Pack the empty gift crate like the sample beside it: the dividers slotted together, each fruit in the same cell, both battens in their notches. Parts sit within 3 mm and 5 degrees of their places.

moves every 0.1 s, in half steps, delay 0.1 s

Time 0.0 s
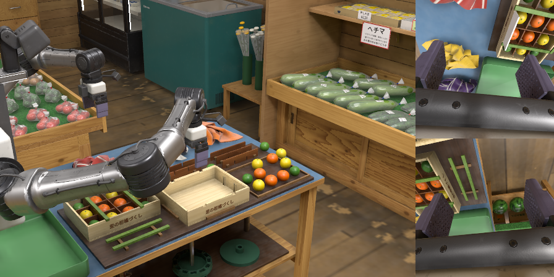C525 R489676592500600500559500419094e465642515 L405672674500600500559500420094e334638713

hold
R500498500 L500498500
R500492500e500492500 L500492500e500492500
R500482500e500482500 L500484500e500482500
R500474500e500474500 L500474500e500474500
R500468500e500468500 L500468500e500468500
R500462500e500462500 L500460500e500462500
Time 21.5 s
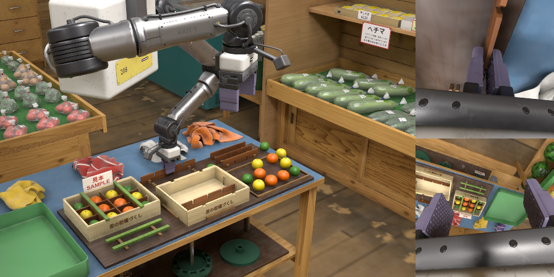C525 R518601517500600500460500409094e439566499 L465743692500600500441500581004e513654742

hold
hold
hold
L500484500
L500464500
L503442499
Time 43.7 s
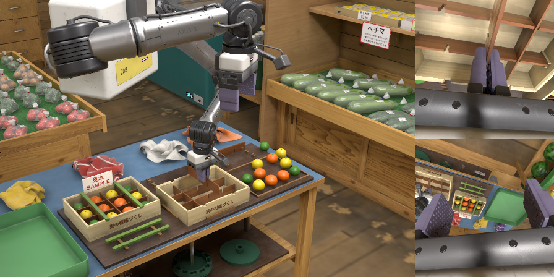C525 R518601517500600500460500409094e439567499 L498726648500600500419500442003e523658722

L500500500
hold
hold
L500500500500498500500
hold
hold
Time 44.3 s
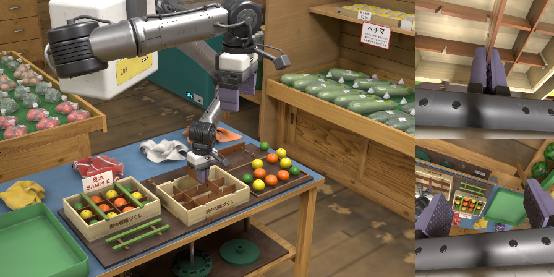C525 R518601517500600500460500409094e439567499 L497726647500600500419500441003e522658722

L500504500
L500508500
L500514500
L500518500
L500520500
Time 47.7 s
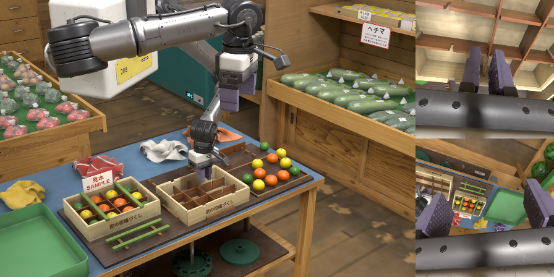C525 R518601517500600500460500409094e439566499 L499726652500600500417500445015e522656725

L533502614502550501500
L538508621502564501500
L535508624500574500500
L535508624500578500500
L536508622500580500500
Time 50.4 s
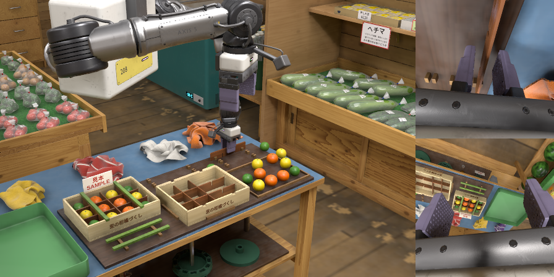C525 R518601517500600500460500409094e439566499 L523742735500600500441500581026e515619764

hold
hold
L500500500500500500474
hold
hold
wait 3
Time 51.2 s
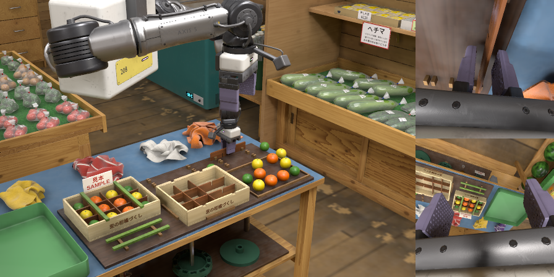C525 R518601517500600500460500409094e439566499 L523743735500600500441500581019e515621763

hold
hold
hold
hold
L500484500
L500464500
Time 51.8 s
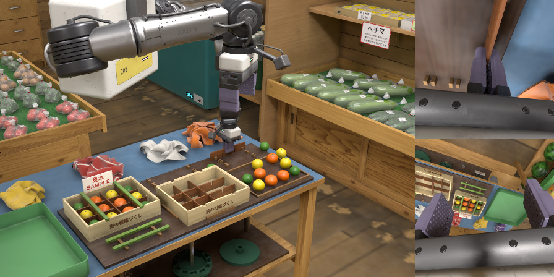C525 R518601517500600500460500409094e439566499 L523743735500600500441500581003e515621763

L502442501
L500428496
L495430475500498500500
L490444445500492500500
L485472411500472500500
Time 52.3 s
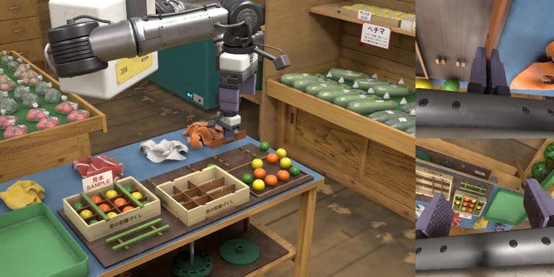C525 R518601517500600500460500409094e439566499 L523728733500600500441500581003e510610770

L482494391500450500500
L481504384500434500500e546550454
L482506387500426500500
L483504394498422499500
L483504399498420499500
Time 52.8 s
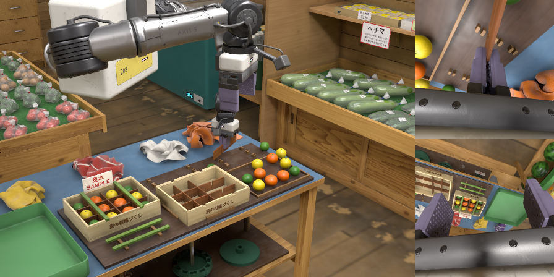C525 R518601517500600500460500409094e439567499 L518724705500600500411500545003e518619762

L484504401500422500500
L483504399499422502500
L481504393500422500500
L482506391500426500500e517570423
L484504397500440500500e515560424
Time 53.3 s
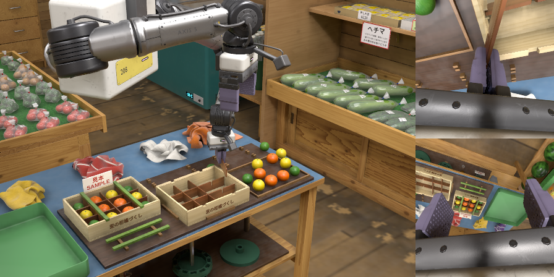C525 R518601517500600500460500409094e439566499 L514725680500600500402500480003e524637746

L487502412500456500500e507550434
L490502441498474499500e503536452
L493502465498490499500
L498500483500498500500
hold
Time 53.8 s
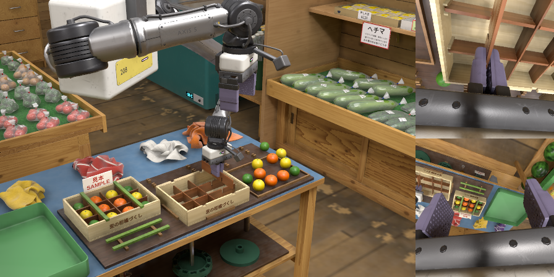C525 R518601517500600500460500409094e439567499 L510726657500600500419500442003e526649731

hold
hold
hold
hold
hold
L499504502
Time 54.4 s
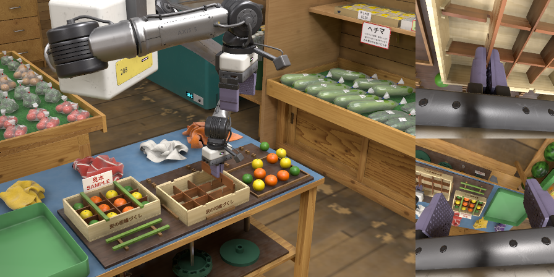C525 R518601517500600500460500409094e439567499 L510726656500600500419500442003e526649730

L500508500
L500514500
L500518500
L500520500
L500518500
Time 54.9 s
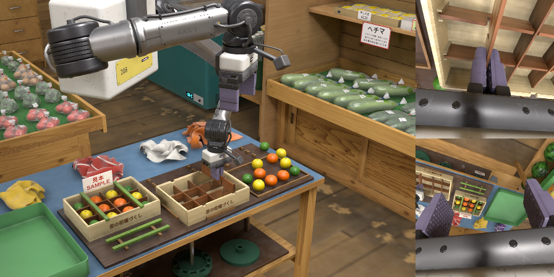C525 R518601517500600500460500409094e439567499 L510730657500600500419500442003e525650730

L500512500
hold
L500500500
hold
L500502500
L500510500
L500522500
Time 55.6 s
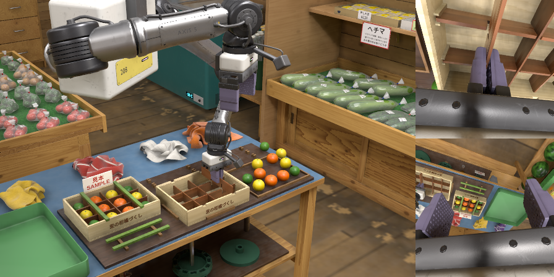C525 R518601517500600500460500409094e439567499 L510732656500600500419500442003e525652729

L500532500
L500536500
L500532500
L500524500
L500512500
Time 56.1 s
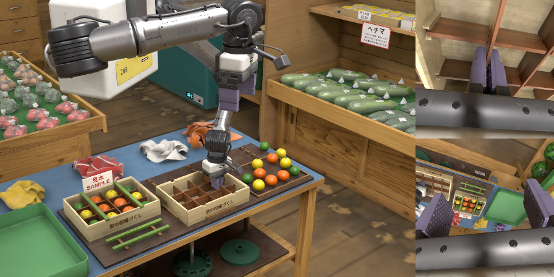C525 R518601517500600500460500409094e439567499 L510740656500600500419500442003e523655727

L500504500
hold
hold
L500500500
hold
hold
hold
L500500500500500500512
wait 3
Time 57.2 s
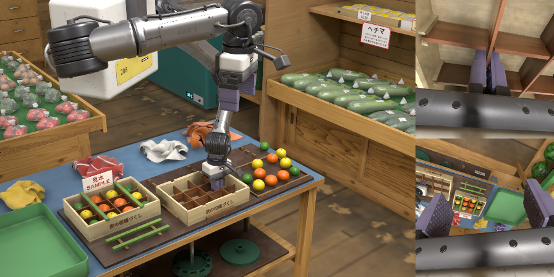C525 R518601517500600500460500409094e439567499 L510741656500600500419500442003e522655727

hold
hold
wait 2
L500486500
L500468500
L499446502
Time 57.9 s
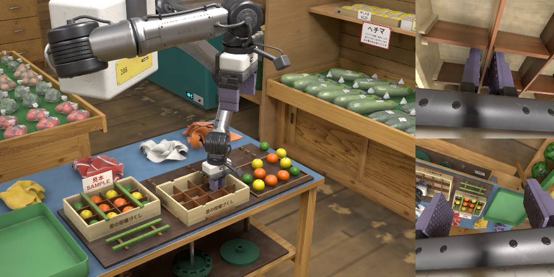C525 R518601517500600500460500409094e439567499 L510740656500600500419500442015e522655727

L499432506
L497438523
L495458545500498500531
L490484576
L488506597e477456574
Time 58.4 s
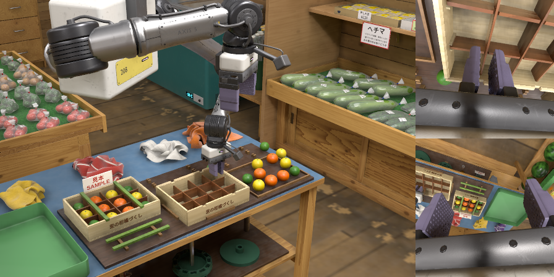C525 R518601517500600500460500409094e439567499 L509726661500600500419500441015e524648736

L489518609
L489520609
L488520597
L491518579
L496514552
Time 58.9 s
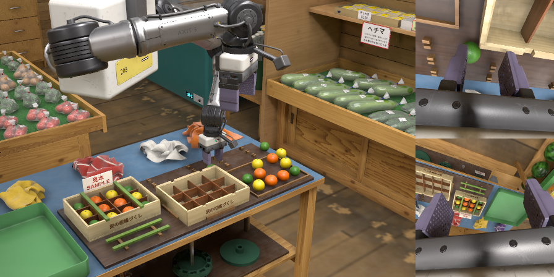C525 R518601517500600500460500409094e439566499 L506729689500600500419500441046e516636755

L497508532
L499504515
hold
hold
hold
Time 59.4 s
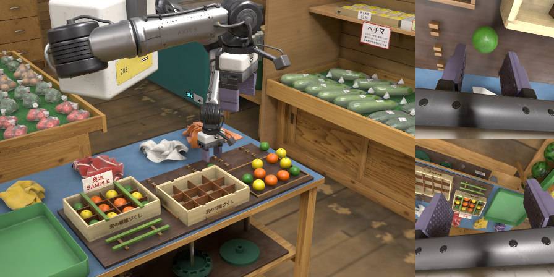C525 R518601517500600500460500409094e439566499 L506731697500600500419500441046e513633759

hold
L500514500
L500530500
L499538497
L501536498
L500528500
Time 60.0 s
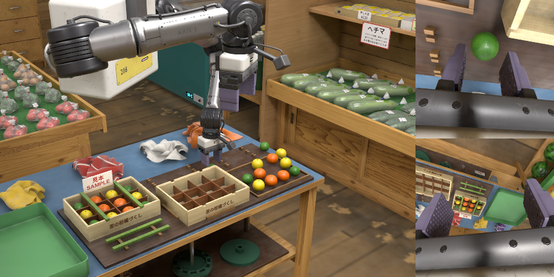C525 R518601517500600500460500409094e439566499 L505736697500600500419500441046e513636757

L499518502
L500508500
hold
hold
L500500500502500501487
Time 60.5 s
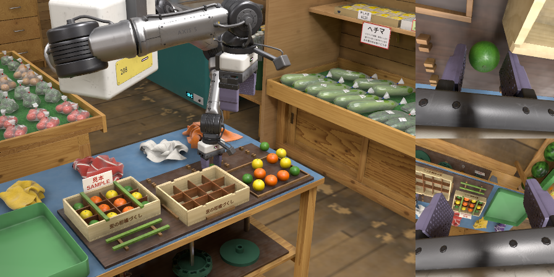C525 R518601517500600500460500409094e439566499 L506741697500600500419500441046e513639756

hold
hold
hold
hold
hold
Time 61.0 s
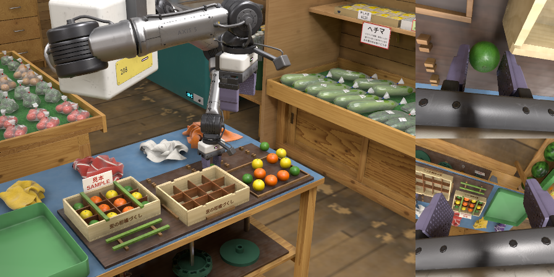C525 R518601517500600500460500409094e439566499 L506741697500600501419500441037e513639756

hold
hold
L500484500
L498464499
L497438496e506464519
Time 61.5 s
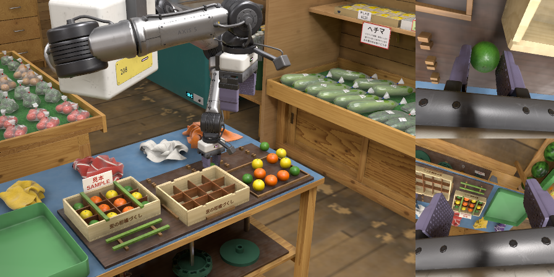C525 R518601517500600500460500409094e439566499 L505739697500600501419500441035e513638756

L491424486e507464517
L473432461e507490499
L454454433
L437478409
L429494398
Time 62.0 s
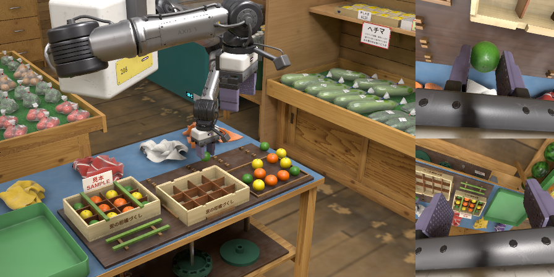C525 R518601517500600500460500409094e439566499 L498723686500600501419500441035e515635757

L425500393e505594412
L426502396e499592402
L427500397e490588398
L428502400e480582395
L438512411e476566407
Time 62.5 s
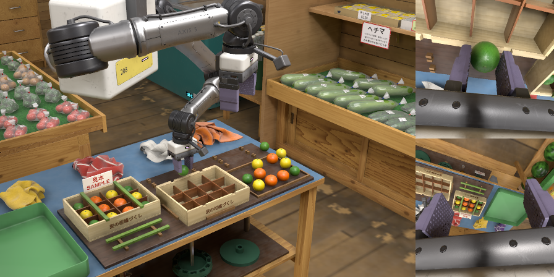C525 R518601517500600500460500409094e439567499 L478723658500600501419500441035e515659733

L454524433e474550428
L473540466e478530459
L489550487
L499546497
L500536500
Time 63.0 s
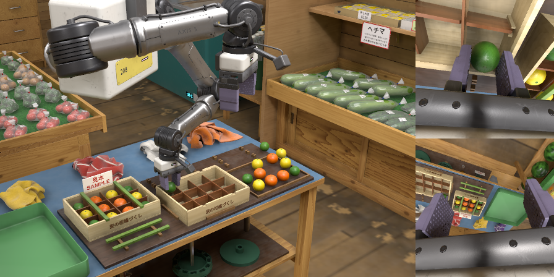C525 R518601517500600500460500409094e439566499 L469732646500600501419501441035e508671716

L500520500
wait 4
L500500500500500500504
hold
hold
hold
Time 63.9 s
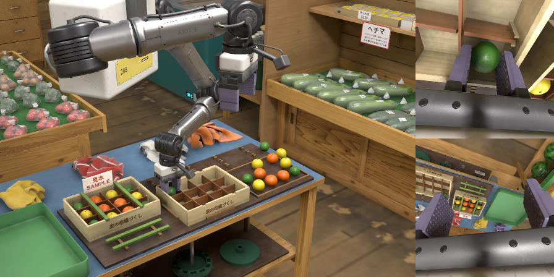C525 R518601517500600500460500409094e439566499 L469736646500600501419500441035e507672716

hold
hold
hold
hold
hold
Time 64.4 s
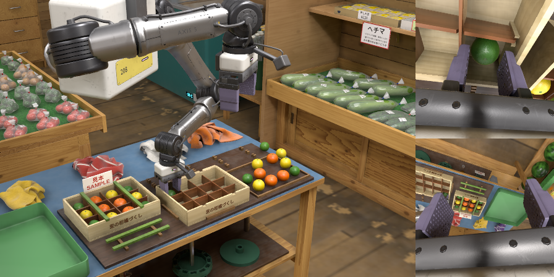C525 R518601517500600500460500409094e439566499 L469736646500600501419500441039e507672716

L500482500
L503464499498500499500
L516448504
L534444509500504500500
L568464517500522500500e555454520
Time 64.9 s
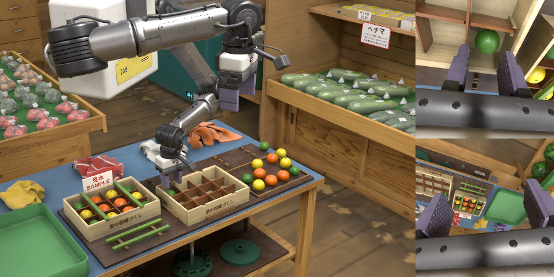C525 R518601517500600500460500409094e439566499 L471728647500600500419500441039e509670718

L599488522500542500510e571434523
L617502527500560500500e574424527
L619506530502572501500
L616506529502580501500
L611506526500582500500
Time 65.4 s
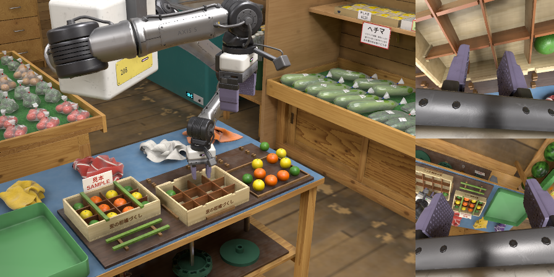C525 R518601517500600500460500409094e439567499 L499725653500600500401500487042e526653724

L609506525500582500500
L609506525500582500500
L615508526500580500500e536438501
L616512529500576500500e532444494
L608514527500564500500
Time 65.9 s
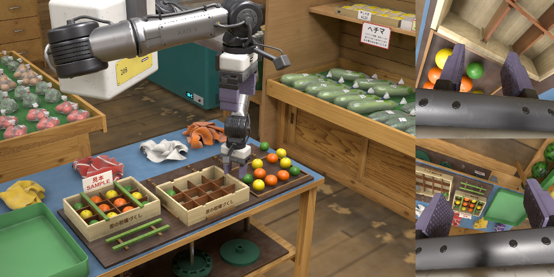C525 R518601517500600500460500409094e439567499 L530727660500600500419500559049e537635726

L590516522500548500500
L562512514500528500500
L538508509500514500500
L518506505
hold
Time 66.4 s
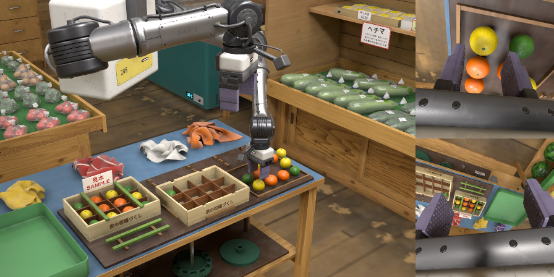C525 R518601517500600500460500409094e439567499 L548731664499600500441500581049e541629724

hold
hold
hold
L498514499
L498530499
L498536499
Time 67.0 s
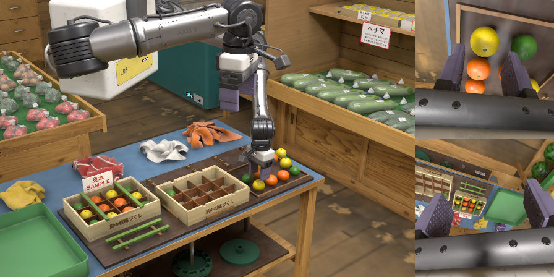C525 R518601517500600500460500409094e439567499 L548733664499600500441500581049e541630724

L501534498
L502528501
L500518500
L500510500
hold
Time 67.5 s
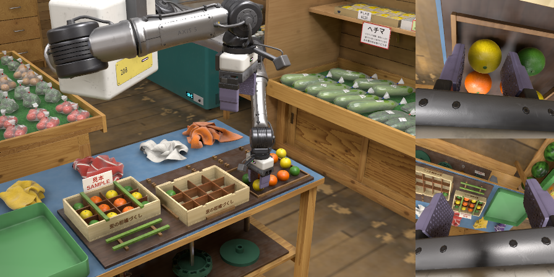C525 R518601517500600500460500409094e439567499 L548740664499600500441500581049e540635720

hold
L500498500501500498487
hold
hold
hold
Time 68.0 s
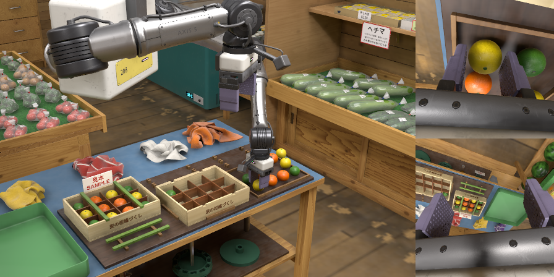C525 R518601517500600500460500409094e439567499 L548740664500600500441500581041e540635720

hold
hold
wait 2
L500484500
L498464499
L495440497e509462522
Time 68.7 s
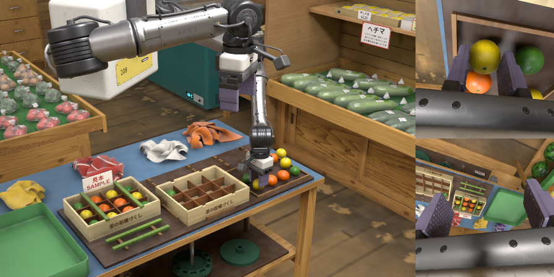C525 R518601517500600500460500409094e439567499 L548738664500600500441500581038e540634721

L483424493e509456525
L454436481e505472516
L424460465e502498496
L399482452499500502500e500520478
L387494448
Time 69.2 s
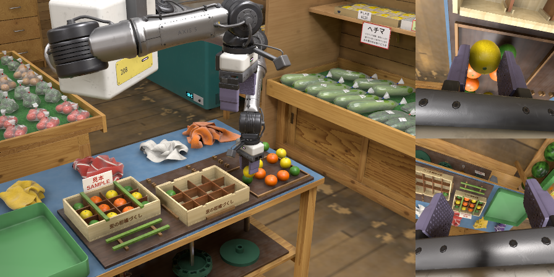C525 R518601517500600500460500409094e439567499 L539724660501600500441500581038e542628725

L383500448
L381500447
L384500446
L385502447
L384502449
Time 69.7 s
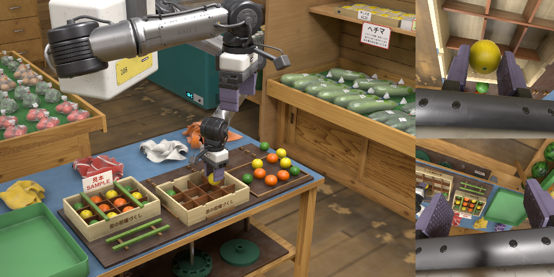C525 R518601517500600500460500409094e439567499 L504723645500600500441500581038e539640712

L386502450e471558422
L403510457
L427524467
L457540482
L483550493
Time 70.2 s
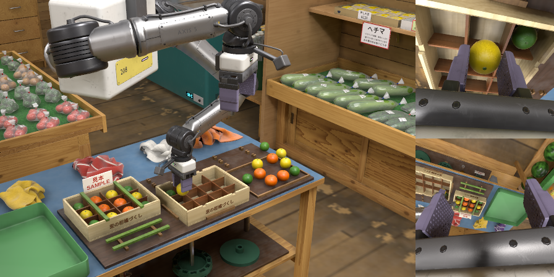C525 R518601517500600500460500409094e439566499 L479727633500600500441500581038e531656694

L498546499
L500536500
L500520500
hold
L502500501
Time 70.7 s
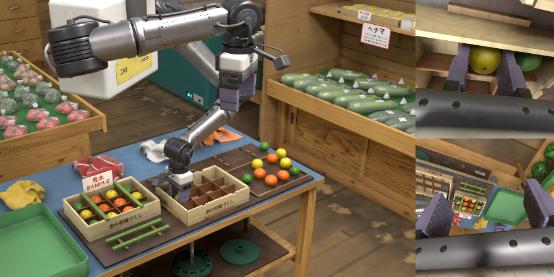C525 R518601517500600500460500409094e439566499 L478736633500600500441500581038e527660692

hold
hold
hold
L500500500500500500506
hold
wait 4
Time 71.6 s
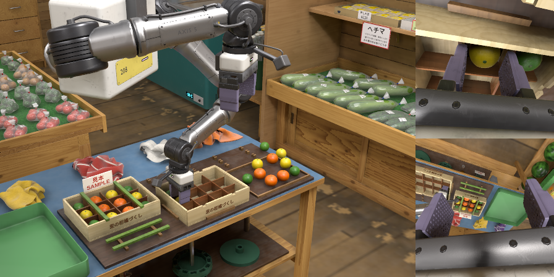C525 R518601517500600500460500409094e439566499 L478736633500600500441500581044e527660692

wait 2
L500482500
L504462502
L515446510
L531444523
L560466545e538450553
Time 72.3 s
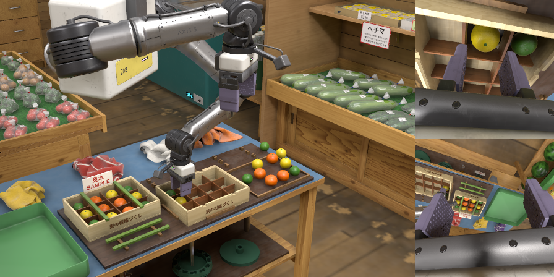C525 R518601517500600500460500409094e439566499 L480727634500600500441500581044e529657694

L587492563e537442576
L601506575e528440589
L606508578e520438592
L608510579e513436588
L608510579e507440578
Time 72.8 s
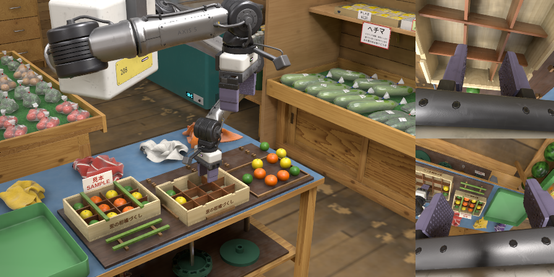C525 R518601517500600500460500409094e439567499 L505726652500600500441500581044e538642714

L606512578e503444569
L606514578
L595516569
L581516558
L556514540
